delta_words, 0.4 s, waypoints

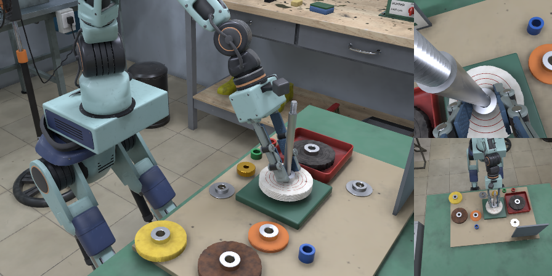R 159 539 761, 39 86 -31, -62 0 -78, 34. Base. Camera 630, 0 53 85, 100 0 0

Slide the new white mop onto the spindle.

R left 1 down 4 tipaway 0 close 34 B500500500
